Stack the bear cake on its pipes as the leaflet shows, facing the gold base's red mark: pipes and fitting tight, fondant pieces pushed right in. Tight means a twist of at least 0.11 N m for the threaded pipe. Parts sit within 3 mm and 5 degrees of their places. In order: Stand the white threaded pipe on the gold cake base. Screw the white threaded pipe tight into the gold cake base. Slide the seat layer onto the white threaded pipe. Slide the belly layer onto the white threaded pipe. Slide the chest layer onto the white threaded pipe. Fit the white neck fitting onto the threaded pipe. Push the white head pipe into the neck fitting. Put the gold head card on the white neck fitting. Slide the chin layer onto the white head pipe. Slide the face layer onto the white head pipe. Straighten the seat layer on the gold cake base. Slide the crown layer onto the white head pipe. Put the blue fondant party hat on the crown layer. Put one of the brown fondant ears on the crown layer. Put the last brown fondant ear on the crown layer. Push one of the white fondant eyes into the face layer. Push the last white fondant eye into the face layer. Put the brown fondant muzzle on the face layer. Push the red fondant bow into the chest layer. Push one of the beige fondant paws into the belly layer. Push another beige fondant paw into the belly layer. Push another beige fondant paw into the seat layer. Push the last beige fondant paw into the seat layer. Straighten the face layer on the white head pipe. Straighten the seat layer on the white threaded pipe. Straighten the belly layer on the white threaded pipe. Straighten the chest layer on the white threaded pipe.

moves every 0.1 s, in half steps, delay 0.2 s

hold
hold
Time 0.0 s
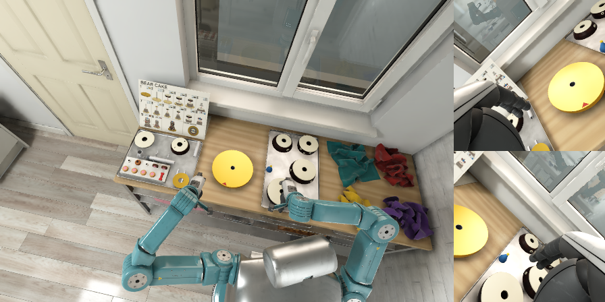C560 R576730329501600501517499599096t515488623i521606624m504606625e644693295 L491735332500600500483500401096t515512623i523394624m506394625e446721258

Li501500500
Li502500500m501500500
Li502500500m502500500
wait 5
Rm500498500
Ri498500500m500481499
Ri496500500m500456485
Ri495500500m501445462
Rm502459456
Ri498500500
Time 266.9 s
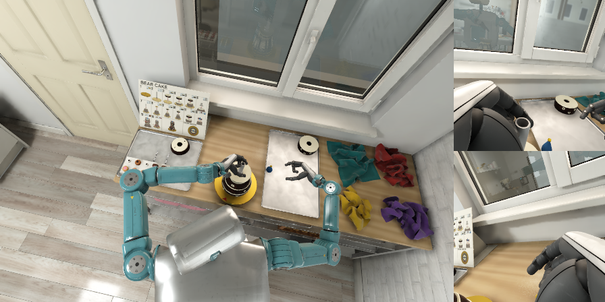C560 R601769376413549505506501600042t515508625i515585626m506544574e631767281 L541747366577563489483503402031t515485624i515423625m506457573e428725336

Lm500500503 B497491506
Lm500499504 B498492505
B498493505
B498494504
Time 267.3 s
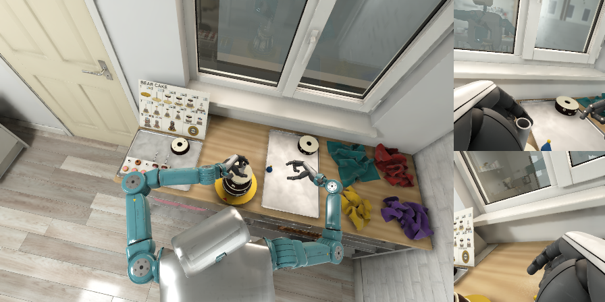C560 R602769377413549504505501600042t515508625i515585626m506544574e634767282 L543746366577563491485504401031t515485624i515421625m506458572e431725334

Lm500498504 B498495504
Lm500498505 B499495503
B499496503
B499497502
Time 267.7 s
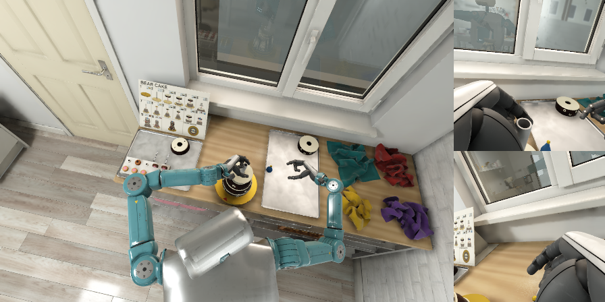C560 R603769377413549502503501600042t515508625i515585626m506544574e637767283 L544746366577563492486504401031t515485624i515421625m506457573e432725332

hold
B500499500
hold
Lm501498504 B500498501
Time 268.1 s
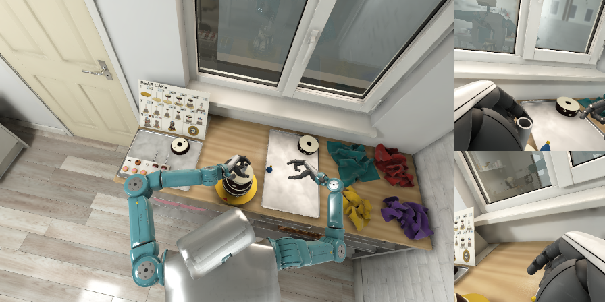C560 R604769378413549502503501600042t515508625i515585626m506544574e638767284 L545746366577563492487504401031t515485624i515421625m506457574e433725331

B499497502
B498496503
B498494504
B498493505
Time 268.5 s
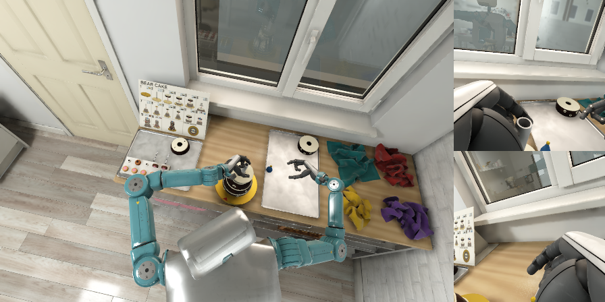C560 R604769378413549502502501600042t515508625i515585626m506544574e639767284 L545746366577563492487504401032t515485624i515421625m507456574e434725331

Lm499499503 B498492506
B498492506
B497491506
Lm499499503 B497490506
